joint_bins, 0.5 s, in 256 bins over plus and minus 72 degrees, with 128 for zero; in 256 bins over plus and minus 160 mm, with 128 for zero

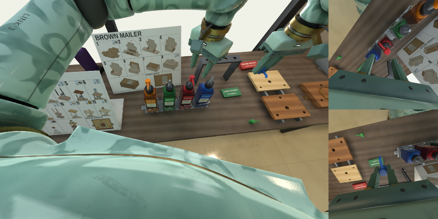R joints 106 49 -94 99 133 -113 65, 492 -257 272, 0 0 -100, -37 93 0, 21. L joints 102 5 -89 85 132 -112 79, 450 -42 268, 1 0 -100, 62 78 1, 48. Torso joints 351. Base. Camera 122 13 565, 42 10 -90, 22 -97 0

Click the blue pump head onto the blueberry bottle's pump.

129 101 125 127 127 137 154 26 135 166 122 163 131 134 162 209 127 128 128 128
